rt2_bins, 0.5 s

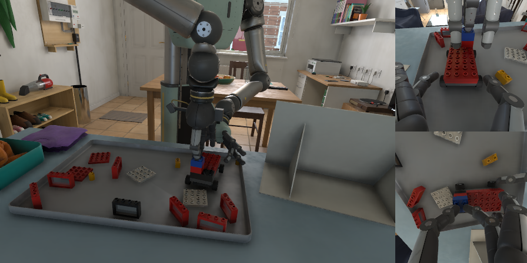R 513 -308 112, 0 1 -100, -66 75 0, 5, tips 0 -11 145, 23 78 145, 0 12 147, -23 78 145. L 453 -215 48, 60 -67 -44, -77 -63 -8, 87, tips 0 53 145, 23 -103 129, 0 -52 146, -23 -101 131. Base. Camera 984 -638 410, -76 52 -38, 54 84 6

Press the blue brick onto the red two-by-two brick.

0 128 128 128 128 128 128 255 128 128 128 128 128 128 128 128 128 128 128 128 123 131 131 128 128 128 76 128 128 128 128 128 128 128 128 128 128 128 128 128 128 128
